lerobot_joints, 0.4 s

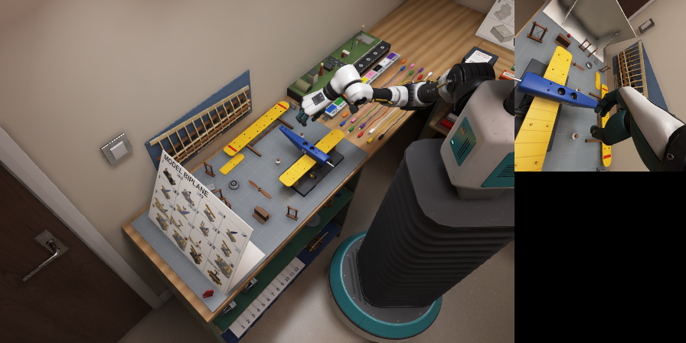R joints 0 39 130 31 -81 -2, 426 -330 1039, 12 -22 -97, 92 38 3, 25, tips 15 27 124, 23 67 125, 6 67 125, -10 40 66, -22 39 59. Torso joints 449. Base. Camera 583 605 2071, 3 -57 -82, -100 0 -4
{"j1.pos": -0.5, "j2.pos": 38.7, "j3.pos": 130.1, "j4.pos": 31.0, "j5.pos": -81.3, "j6.pos": -2.5, "grip.pos": 26, "thumb_x.pos": 15.0, "thumb_y.pos": 27.1, "thumb_z.pos": 124.5, "index_x.pos": 23.4, "index_y.pos": 66.9, "index_z.pos": 125.1, "middle_x.pos": 6.2, "middle_y.pos": 66.8, "middle_z.pos": 124.9, "ring_x.pos": -9.6, "ring_y.pos": 39.8, "ring_z.pos": 65.8, "little_x.pos": -21.5, "little_y.pos": 39.0, "little_z.pos": 59.4, "t1.pos": 449.5, "forward.pos": 0.0, "left.pos": 0.0, "turn_left.pos": 0.0}

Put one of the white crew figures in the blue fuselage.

{"j1.pos": -1.9, "j2.pos": 40.3, "j3.pos": 127.3, "j4.pos": 32.0, "j5.pos": -77.9, "j6.pos": 0.5, "grip.pos": 26, "thumb_x.pos": 15.1, "thumb_y.pos": 26.8, "thumb_z.pos": 124.5, "index_x.pos": 23.4, "index_y.pos": 67.0, "index_z.pos": 125.0, "middle_x.pos": 6.1, "middle_y.pos": 66.9, "middle_z.pos": 124.9, "ring_x.pos": -9.6, "ring_y.pos": 39.8, "ring_z.pos": 65.9, "little_x.pos": -21.4, "little_y.pos": 39.2, "little_z.pos": 59.3, "t1.pos": 449.5, "forward.pos": 0.0, "left.pos": 0.1, "turn_left.pos": 0.0}
